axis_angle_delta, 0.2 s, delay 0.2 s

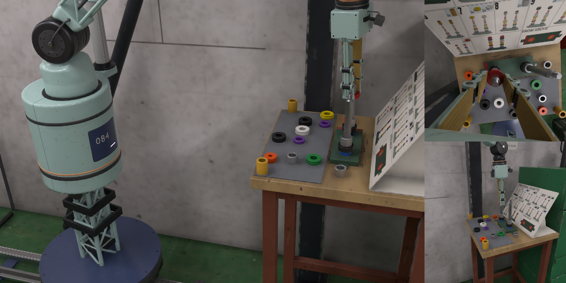R 880 295 1029, 8 -1 -100, -4 -100 0, 41. Base. Camera 1267 -1086 1653, -47 73 -49, 86 51 -5

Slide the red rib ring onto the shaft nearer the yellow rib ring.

position: 0.0 0.0 -6.3; rotation: 0.37 -0.93 0.04 0.3; gripper: 3.6
base: 0.0 0.0 0.0
